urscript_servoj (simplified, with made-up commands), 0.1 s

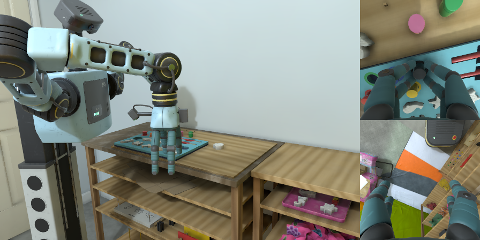R joints -26 122 29 114 116 -78 -54, 411 -294 212, 0 0 -100, 0 100 0, 112, tips 19 -66 131, 19 66 131, -19 66 131, -19 -66 131. L joints 9 126 -54 117 -67 41 -50, 262 525 46, 0 0 -100, 71 -71 0, 15, tips 19 15 131, 19 -15 131, -19 -15 131, -19 15 131. Torso joints 659. Base. Camera 536 -926 452, -14 97 -22, 99 13 -4
right: servoj([-0.4609, 2.1288, 0.5090, 1.9844, 2.0331, -1.3627, -0.9420])
right: rq_move(0)
right: set_thumb([0.019, -0.066, 0.131])
right: set_index([0.019, 0.066, 0.131])
right: set_middle([-0.019, 0.066, 0.131])
right: set_ring([-0.019, -0.066, 0.131])
left: servoj([0.1548, 2.2005, -0.9416, 2.0398, -1.1621, 0.7142, -0.8662])
left: rq_move(222)
left: set_thumb([0.019, 0.015, 0.131])
left: set_index([0.019, -0.015, 0.131])
left: set_middle([-0.019, -0.015, 0.131])
left: set_ring([-0.019, 0.015, 0.131])
set_torso([0.659])
set_base([0.000, 0.000, 0.0000])

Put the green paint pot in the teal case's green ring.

left: servoj([0.1590, 2.2048, -0.9411, 2.0411, -1.1577, 0.7185, -0.8691])
left: rq_move(220)
left: set_thumb([0.019, 0.016, 0.131])
left: set_index([0.019, -0.016, 0.132])
left: set_middle([-0.019, -0.016, 0.132])
set_base([0.000, 0.000, 0.0001])
